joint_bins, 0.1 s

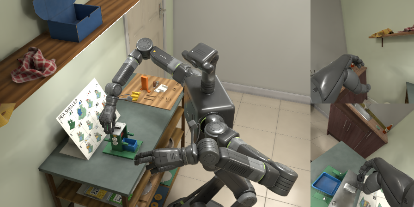R joints -64 131 48 105 119 -30 -26, 462 -174 166, 0 -1 -100, 48 88 -1, 26, tips 15 26 124, 24 67 125, 6 67 125, -10 40 63, -22 40 56. L joints 84 118 -48 123 -70 41 -141, 334 421 508, 61 -45 -65, -80 -35 -50, 61, tips 15 -8 124, 24 -85 125, 6 -85 125, -10 -40 66, -21 -39 59. Torso joints 367. Base. Camera 406 1268 1382, -11 -80 -59, -99 16 -3

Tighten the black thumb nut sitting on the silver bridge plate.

127 134 126 117 153 115 87 69 128 128 128 128 128 128 128 128 128 128 128 129 128 128 129 128 128 127 128 128 128 128 164 128 128 128 128 128 128 128 128 128 128 128 128 128 128 128 128 128 128 128
